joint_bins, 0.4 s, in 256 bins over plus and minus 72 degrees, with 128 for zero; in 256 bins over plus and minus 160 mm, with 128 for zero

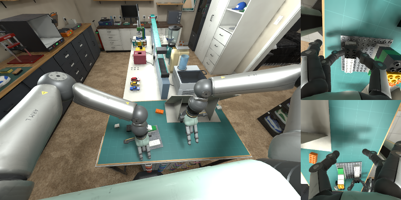R joints 107 55 -125 132 -68 -6 -22, 378 -265 134, 0 -1 -100, -100 -8 0, 59, tips 0 -39 145, 23 102 129, 0 38 146, -23 102 129. L joints 90 7 -117 116 -65 -11 21, 336 2 60, -1 -1 -100, 100 8 -1, 24, tips 0 22 144, 23 -77 145, 0 -20 146, -23 -81 144. Torso joints 872. Base. Camera 132 -13 715, 64 -10 -76, -15 -99 0

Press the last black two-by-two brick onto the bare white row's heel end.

128 128 128 128 128 128 128 122 128 128 128 128 128 128 128 128 128 128 128 128 128 129 128 128 128 128 127 19 128 128 128 128 128 128 128 128 128 128 128 128 128 128 128 128
